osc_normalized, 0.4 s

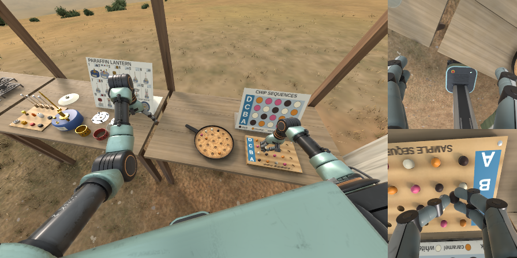R 398 -543 86, 0 0 -100, 41 91 0, 5, tips 0 -12 145, 12 11 146, -12 9 146. L 628 150 267, 0 0 -100, 0 -100 0, 126, tips 0 75 145, 12 -74 147, -12 -74 147. Base. Camera 127 -20 793, 59 -14 -79, -23 -97 0

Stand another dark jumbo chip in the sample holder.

[-0.375, -0.456, -0.015, 0.000, 0.000, 0.000, 1.00, 0.000, 0.000, 0.000, 0.000, 0.000, 0.000, 0.000, 0.000, 0.000, 0.000, 0.000, 0.000, 0.000, 0.000, 0.000, -1.00, 0.000, 0.000, 0.000, 0.000, 0.000, 0.000, 0.000, 0.000, 0.000, 0.000, 0.000, 0.000]
